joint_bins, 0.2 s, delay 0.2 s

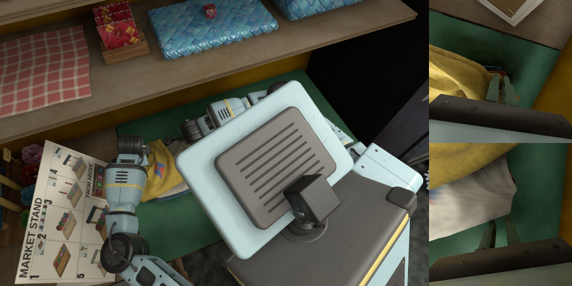R joints 121 16 -100 84 72 -82 4, 608 -74 61, 32 -15 -94, 86 -37 35, 20. L joints 108 17 -72 65 -114 80 111, 694 105 81, 31 -13 -94, 87 -37 33, 8. Torso joints 371. Base. Camera 127 216 980, 40 -33 -86, -70 -72 -4

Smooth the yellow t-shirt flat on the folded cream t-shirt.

128 128 128 128 128 128 128 46 128 128 128 128 128 128 128 21 128 128 128 128
